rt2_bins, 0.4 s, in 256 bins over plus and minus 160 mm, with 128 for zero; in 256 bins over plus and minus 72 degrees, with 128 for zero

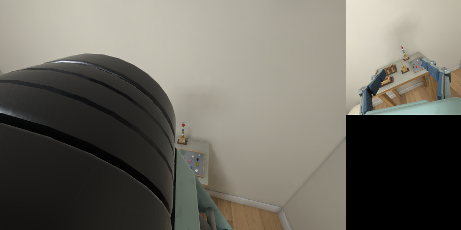R 337 137 308, 78 -57 -28, -61 -79 -9, 115. Base. Camera 7 113 754, 83 -21 -52, -25 -97 0

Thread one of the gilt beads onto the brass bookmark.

0 161 117 105 190 131 87 170 128 128 128
